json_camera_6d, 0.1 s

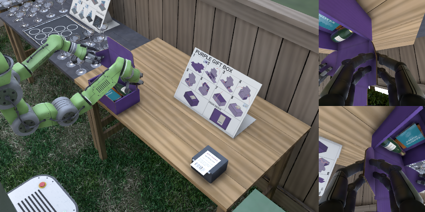R -122 -132 1691, 16 14 98, -98 -9 18, 0, tips 18 -12 145, 18 1 143, -18 8 145, -18 -5 145. L -325 -266 1852, 84 26 47, -15 -72 68, 0, tips 18 11 146, 18 -2 143, -18 -6 145, -18 6 146. Base. Camera 2033, 0 -72 -69
{"right": {"position": [-0.122, -0.132, 1.691], "rotation": [-0.110, 0.986, -0.127, -0.981, -0.086, 0.175], "gripper": 0.000, "thumb": [0.018, -0.012, 0.145], "index": [0.018, 0.001, 0.143], "middle": [-0.018, 0.008, 0.145], "ring": [-0.018, -0.005, 0.145]}, "left": {"position": [-0.325, -0.266, 1.852], "rotation": [-0.515, 0.641, 0.569, -0.148, -0.721, 0.678], "gripper": 0.000, "thumb": [0.018, 0.011, 0.146], "index": [0.018, -0.002, 0.143], "middle": [-0.018, -0.006, 0.145], "ring": [-0.018, 0.006, 0.146]}, "base": [0.000, 0.000, 0.000]}

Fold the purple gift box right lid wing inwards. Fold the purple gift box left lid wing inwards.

{"right": {"position": [-0.132, -0.134, 1.695], "rotation": [-0.228, 0.970, -0.082, -0.939, -0.197, 0.281], "gripper": 0.000, "thumb": [0.018, 0.011, 0.133], "index": [0.018, -0.026, 0.124], "middle": [-0.018, -0.025, 0.123], "ring": [-0.018, 0.028, 0.122]}, "left": {"position": [-0.322, -0.258, 1.845], "rotation": [-0.481, 0.709, 0.515, -0.302, -0.686, 0.662], "gripper": 0.001, "thumb": [0.018, -0.014, 0.132], "index": [0.018, 0.026, 0.124], "middle": [-0.018, 0.027, 0.122], "ring": [-0.018, -0.027, 0.122]}, "base": [0.000, 0.000, 0.000]}
